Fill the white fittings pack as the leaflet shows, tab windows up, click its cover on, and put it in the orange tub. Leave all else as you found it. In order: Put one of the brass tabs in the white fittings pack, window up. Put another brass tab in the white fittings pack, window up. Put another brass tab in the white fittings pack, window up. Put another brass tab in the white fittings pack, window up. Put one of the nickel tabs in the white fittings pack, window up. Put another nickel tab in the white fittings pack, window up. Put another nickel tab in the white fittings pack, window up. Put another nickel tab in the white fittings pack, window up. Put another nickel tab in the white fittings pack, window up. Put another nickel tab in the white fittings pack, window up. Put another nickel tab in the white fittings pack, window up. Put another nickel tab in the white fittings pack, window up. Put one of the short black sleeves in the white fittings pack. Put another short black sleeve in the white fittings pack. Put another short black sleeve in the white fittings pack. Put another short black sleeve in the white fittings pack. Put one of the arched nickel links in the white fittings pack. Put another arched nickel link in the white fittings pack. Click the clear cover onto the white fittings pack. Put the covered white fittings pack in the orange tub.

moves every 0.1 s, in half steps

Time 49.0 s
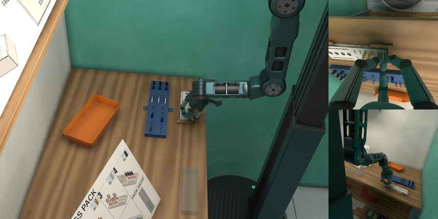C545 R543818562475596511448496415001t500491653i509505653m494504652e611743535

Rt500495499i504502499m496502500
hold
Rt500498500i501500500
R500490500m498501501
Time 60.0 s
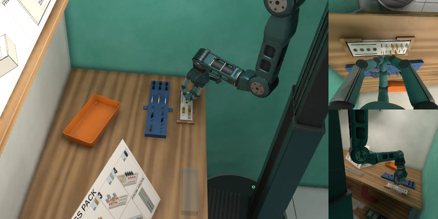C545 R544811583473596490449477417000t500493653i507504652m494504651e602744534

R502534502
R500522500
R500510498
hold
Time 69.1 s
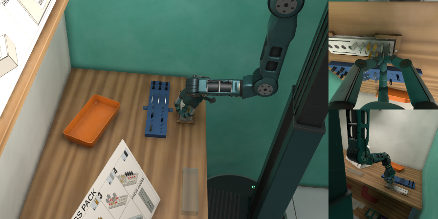C545 R537818566475596511448497415001t500491653i509505653m494504651e605743535

Rt500496499i503502500m497502500
Ri502501500
Rt500498500i501500500
R500492500m499501501
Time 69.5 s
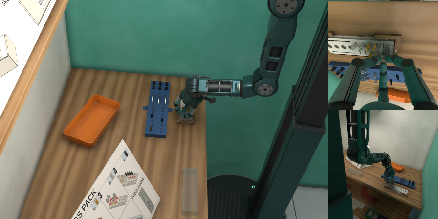C545 R537818566475596511448497415008t500487652i511506653m491505651e605743535

R498482500
R494472500498488500500
R486472501496474500500m499500500
R460478500496458498500
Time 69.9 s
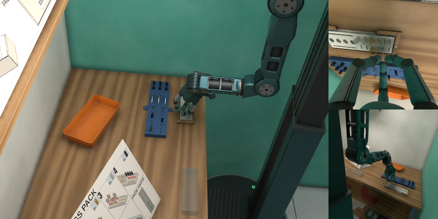C545 R535814566474596508455495411008t500487653i511506653m490506652e606743535

R428486498494448498500
R398492497494442498500
R384496496494440496500
R394500495494444496500
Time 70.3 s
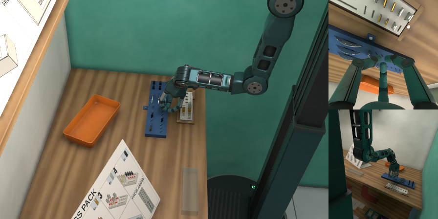C545 R517812565476597494493492401009t500487653i511506653m489506652e593743537

R414504496494450498500
R442508499494454500500
R464508500496458500500
R484504501498472500500
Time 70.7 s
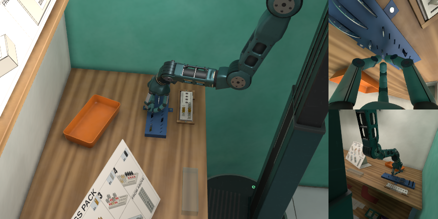C545 R503813564482597482526488404009t500487653i511506653m489506652e581741541

hold
R500500500
hold
hold
hold
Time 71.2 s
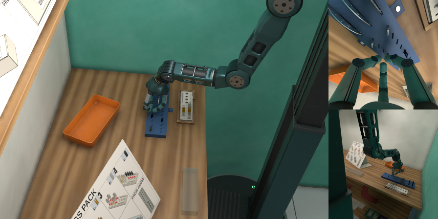C545 R503813564482597481531487406009t500487653i511506653m489506652e581741541

R500508500
R500516500
R500516498
R500512500t500504500i497499500m502499501
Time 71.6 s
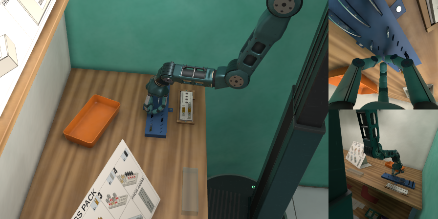C545 R503816564482597481531487406009t500487653i511506653m489506652e580741541

R500508500t500506500i496497500m504498501
Rt500506499m504498500
R500502500t500506500i495497500m505497500
Rt500503498i497498498m503498498
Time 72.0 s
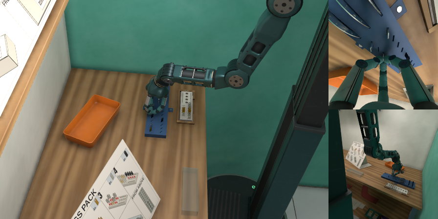C545 R503817564482597481531487406001t500492654i508505654m492504654e580741541

Rt500506496i493496495m507496495
R500498500t500507495i491495493m509495493
R500492500i491495495m508495495
R500482500
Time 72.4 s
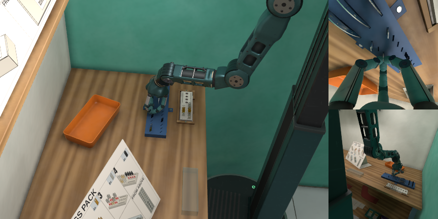C545 R503816564482597482531488406000t500493652i507504652m495503651e580741541

R500468500t500505498i494496497m503498499
R504460498500504500500
R522464497502524500500
R546476496504546502500
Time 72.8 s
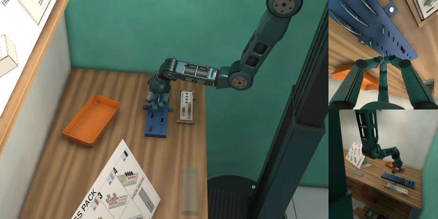C545 R506809564480597484520489403000t500493652i507504652m495503652e583742540

R578486494506560504500i493495496
R604492493508562504500t500506497i492495495m505497497
R618498490508562502500t500507497i491494495m506497497
R614506490506562502500i492494495
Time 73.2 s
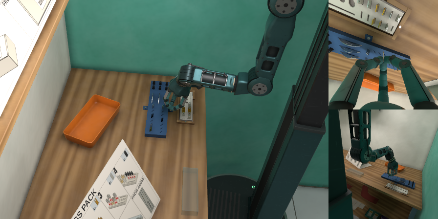C545 R523807563474597498482493402000t500493652i507504652m495503651e600744536

R588516494506560502500i492494495
R558522497506556502500i492494495
R526532499504536500500
R508538500
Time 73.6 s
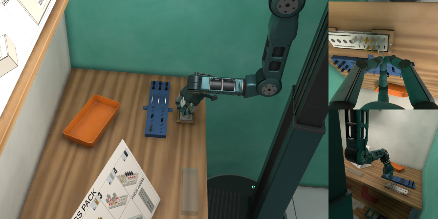C545 R537811562474596512448496415000t500493653i507504652m495503652e607743535

R500532498t500505497i494495496m503499498
R500520498i494495496
R500510500i494495496
Ri494495496
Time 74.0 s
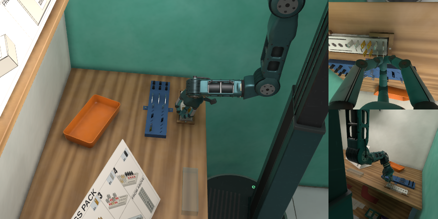C545 R537816562475596512448497415000t500493652i507504652m495503651e606743535

Ri494495496
Ri494495496
Ri494495496
R500502500i494495496
R500504500i494495496
